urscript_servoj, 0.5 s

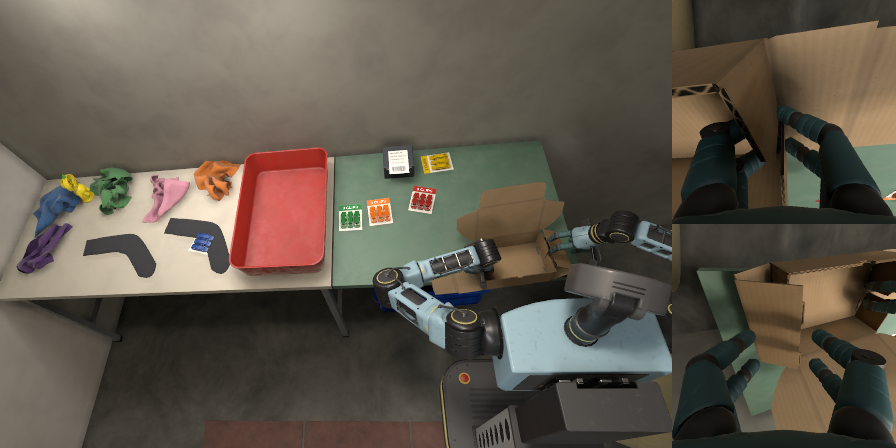R joints 58 65 -61 132 75 -74 -28, 424 -142 129, 24 34 -91, -7 94 33, 58, tips 19 -37 131, 19 37 131, -19 37 131, -19 -36 131. L joints 53 45 -77 124 47 -89 -15, 411 116 19, 24 -1 -97, 2 100 -1, 0, tips 20 -2 127, 19 -15 127, -19 -7 126, -19 7 125. Torso joints 667. Base. Camera -194 391 1390, 50 14 -85, 2 -99 -15
servoj([1.0119, 1.1322, -1.0725, 2.3112, 1.3118, -1.2842, -0.4839]) # right
rq_move(123) # right
set_thumb([0.019, -0.037, 0.131]) # right
set_index([0.019, 0.037, 0.131]) # right
set_middle([-0.019, 0.037, 0.131]) # right
set_ring([-0.019, -0.036, 0.131]) # right
servoj([0.9262, 0.7773, -1.3404, 2.1691, 0.8243, -1.5478, -0.2695]) # left
rq_move(255) # left
set_thumb([0.020, -0.002, 0.127]) # left
set_index([0.019, -0.015, 0.127]) # left
set_middle([-0.019, -0.007, 0.126]) # left
set_ring([-0.019, 0.007, 0.125]) # left
set_torso([0.667])
set_base([0.000, 0.000, 0.0000])

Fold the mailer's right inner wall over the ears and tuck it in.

servoj([0.7850, 1.3019, -0.9863, 2.0440, 1.9228, -0.9879, -1.1482]) # right
rq_move(122) # right
set_ring([-0.019, -0.037, 0.131]) # right
servoj([0.9181, 0.7726, -1.3548, 2.1590, 0.8025, -1.5397, -0.2677]) # left
set_thumb([0.021, -0.009, 0.123]) # left
set_index([0.019, 0.001, 0.121]) # left
set_middle([-0.019, 0.004, 0.119]) # left
set_ring([-0.019, -0.005, 0.118]) # left
set_base([0.000, 0.000, -0.0003])
